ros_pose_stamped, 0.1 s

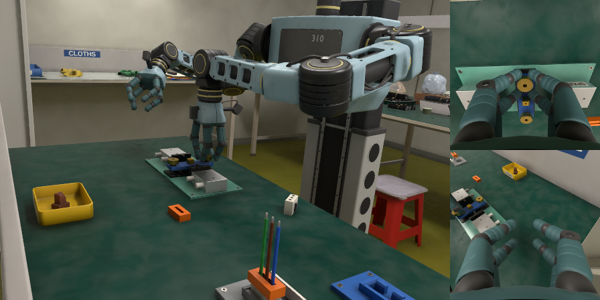R 406 -351 141, 65 48 -59, 59 -81 0, 24, tips 19 -20 131, 19 20 131, -19 21 131, -19 -20 131. L 363 -81 50, 0 0 -100, 20 98 0, 9, tips 19 12 132, 19 -12 131, -19 -12 131, -19 12 131. Base. Camera 934 649 319, -63 -73 -27, -77 64 6
right_pose: {position: {x: 0.4062, y: -0.3507, z: 0.1412}, orientation: {x: -0.848, y: -0.277, z: -0.429, w: 0.141}}
right_gripper: {position: 0.0242}
right_thumb: {thumb_x: 0.0186, thumb_y: -0.0200, thumb_z: 0.1314}
right_index: {index_x: 0.0186, index_y: 0.0204, index_z: 0.1314}
right_middle: {middle_x: -0.0186, middle_y: 0.0206, middle_z: 0.1312}
right_ring: {ring_x: -0.0186, ring_y: -0.0204, ring_z: 0.1312}
left_pose: {position: {x: 0.3627, y: -0.0811, z: 0.0499}, orientation: {x: -0.102, y: -0.995, z: -0.001, w: 0.002}}
left_gripper: {position: 0.0086}
left_thumb: {thumb_x: 0.0187, thumb_y: 0.0125, thumb_z: 0.1316}
left_index: {index_x: 0.0186, index_y: -0.0123, index_z: 0.1314}
left_middle: {middle_x: -0.0186, middle_y: -0.0120, middle_z: 0.1312}
left_ring: {ring_x: -0.0186, ring_y: 0.0123, ring_z: 0.1310}
base: {forward: 0.0000, left: 0.0000, turn_left: 0.000}

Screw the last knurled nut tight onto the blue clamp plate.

right_gripper: {position: 0.0244}
right_thumb: {thumb_x: 0.0186, thumb_y: -0.0202, thumb_z: 0.1314}
right_index: {index_x: 0.0186, index_y: 0.0201, index_z: 0.1315}
right_middle: {middle_x: -0.0186, middle_y: 0.0207, middle_z: 0.1315}
right_ring: {ring_x: -0.0186, ring_y: -0.0206, ring_z: 0.1316}
left_pose: {position: {x: 0.3627, y: -0.0812, z: 0.0499}, orientation: {x: -0.104, y: -0.995, z: 0.000, w: 0.002}}
left_gripper: {position: 0.0003}
left_thumb: {thumb_x: 0.0187, thumb_y: 0.0065, thumb_z: 0.1316}
left_index: {index_x: 0.0186, index_y: -0.0063, index_z: 0.1314}
left_middle: {middle_x: -0.0186, middle_y: -0.0070, middle_z: 0.1312}
left_ring: {ring_x: -0.0186, ring_y: 0.0073, ring_z: 0.1310}
base: {forward: 0.0001, left: 0.0001, turn_left: 0.000}
